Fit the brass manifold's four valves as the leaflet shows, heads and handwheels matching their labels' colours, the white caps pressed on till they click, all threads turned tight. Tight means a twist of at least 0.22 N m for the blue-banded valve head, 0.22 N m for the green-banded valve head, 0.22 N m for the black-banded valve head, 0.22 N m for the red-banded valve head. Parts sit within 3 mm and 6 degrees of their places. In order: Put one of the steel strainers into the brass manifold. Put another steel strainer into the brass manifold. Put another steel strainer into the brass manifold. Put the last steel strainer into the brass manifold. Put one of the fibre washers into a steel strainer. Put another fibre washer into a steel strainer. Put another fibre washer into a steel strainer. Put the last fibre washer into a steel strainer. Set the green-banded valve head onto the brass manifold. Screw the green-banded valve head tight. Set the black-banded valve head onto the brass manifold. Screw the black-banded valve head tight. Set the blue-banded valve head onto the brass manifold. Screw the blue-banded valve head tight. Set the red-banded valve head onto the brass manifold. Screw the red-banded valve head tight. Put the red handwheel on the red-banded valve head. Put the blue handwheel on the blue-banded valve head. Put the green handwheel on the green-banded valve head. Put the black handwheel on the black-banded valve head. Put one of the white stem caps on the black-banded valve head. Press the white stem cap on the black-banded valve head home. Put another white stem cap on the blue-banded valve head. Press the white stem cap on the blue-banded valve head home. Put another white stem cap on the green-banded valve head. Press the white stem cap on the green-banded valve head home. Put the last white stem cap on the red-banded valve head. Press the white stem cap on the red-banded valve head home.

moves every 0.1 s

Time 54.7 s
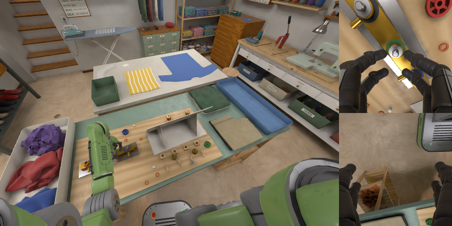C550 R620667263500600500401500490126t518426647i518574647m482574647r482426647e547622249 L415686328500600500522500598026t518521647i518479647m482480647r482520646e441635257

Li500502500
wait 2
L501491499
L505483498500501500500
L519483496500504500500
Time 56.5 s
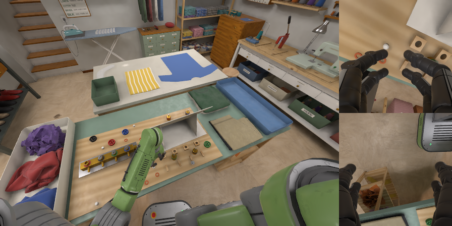C550 R620667263500600500401500490126t518426647i518574647m482574647r482426647e547622249 L482680315499600500572501569025t518521647i518479647m482480647r482520647e452634247

L555503492500514499500
L555503493500514499500
L555503495500514499500
L555504496500514498500
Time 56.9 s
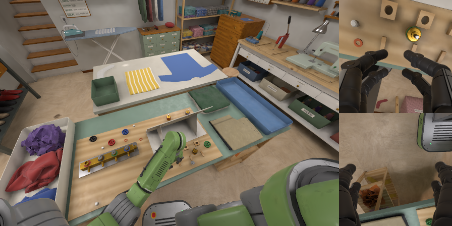C550 R620667263500600500401500490126t518426647i518574647m482574647r482426647e546622249 L506681313498600500585501553025t518521647i518480647m482480647r482520647e460634254

L555505498500514498500
L555507500500514499500
L552508502500513499500
L540510503500509498500
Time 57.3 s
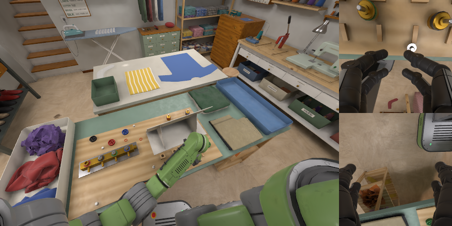C550 R620667263500600500401500490126t518426647i518574647m482574647r482426647e546622249 L530684313498600500594502534025t518521647i518480647m482480647r482520647e474631262

L526511503500504498500
L512507502
L503502501
hold
